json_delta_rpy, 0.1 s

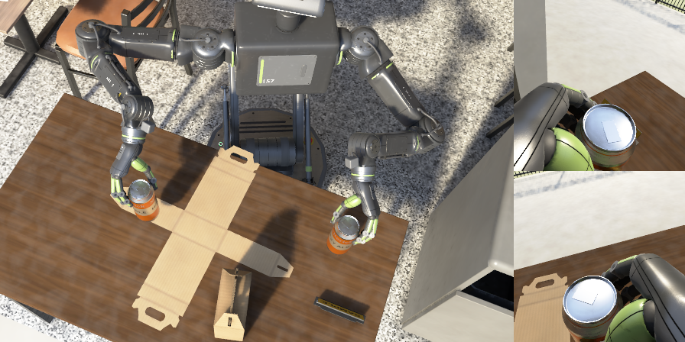R 451 -408 181, 58 39 -72, 56 -83 0, 59, tips 15 10 124, 21 84 125, 4 85 125, -13 79 122, -27 81 109. L 574 116 176, 48 -55 -68, -76 -65 0, 59, tips 14 -11 125, 21 -84 125, 3 -85 125, -13 -81 121, -27 -82 109. Base. Camera 1039 -216 1511, -43 8 -90, 7 100 5

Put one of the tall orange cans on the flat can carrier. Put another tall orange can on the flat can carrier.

{"right": {"position": {"x": 10.8, "y": 2.1, "z": -0.3}, "rotation": {"roll": -0.3, "pitch": 0.3, "yaw": 2.3}, "grip": 0.46}, "left": {"position": {"x": -4.3, "y": -23.2, "z": -2.0}, "rotation": {"roll": -0.1, "pitch": 0.1, "yaw": -2.9}, "grip": 0.46, "thumb": {"thumb_x": 0.6, "thumb_y": 1.1, "thumb_z": 0.0}}}
